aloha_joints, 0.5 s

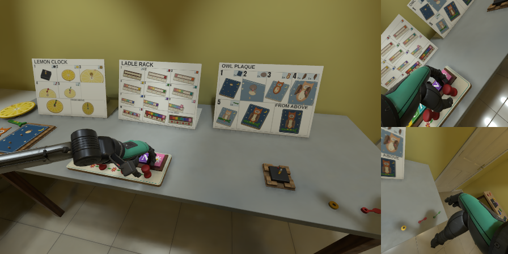R joints 115 90 -85 126 -114 101 -106, 421 -411 270, -1 0 -100, 69 -72 -1, 96, tips 15 -12 123, 21 106 124, 4 106 125, -13 107 122, -28 104 102. L joints 73 85 -84 132 50 -46 40, 431 244 57, 3 1 -100, -94 35 -2, 40, tips 15 -19 124, 24 -74 126, 6 -74 125, -10 -40 65, -21 -39 58. Torso joints 231. Base. Head 11 32. Camera 149 18 493, 75 17 -63, 20 -98 -3
[1.275, 1.491, -1.467, 2.306, 0.880, -0.799, 0.698, 0.42, 0.015, -0.019, 0.124, 0.024, -0.074, 0.126, 0.006, -0.074, 0.125, -0.010, -0.040, 0.065, -0.021, -0.039, 0.058, 2.013, 1.577, -1.487, 2.196, -1.987, 1.758, -1.848, 1.00, 0.015, -0.012, 0.123, 0.021, 0.106, 0.124, 0.004, 0.106, 0.125, -0.013, 0.107, 0.122, -0.028, 0.104, 0.102, 0.231, 0.000, 0.000, 0.000, 0.199, 0.551]

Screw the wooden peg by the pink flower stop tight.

[1.338, 1.181, -1.532, 2.330, 0.597, -1.603, 1.832, 0.27, 0.015, -0.021, 0.124, 0.024, -0.061, 0.125, 0.006, -0.061, 0.125, -0.010, -0.041, 0.065, -0.021, -0.039, 0.060, 2.011, 1.577, -1.488, 2.197, -1.988, 1.757, -1.847, 1.00, 0.015, -0.012, 0.123, 0.021, 0.106, 0.124, 0.004, 0.106, 0.125, -0.013, 0.107, 0.122, -0.028, 0.104, 0.102, 0.232, 0.000, 0.000, 0.000, 0.201, 0.549]
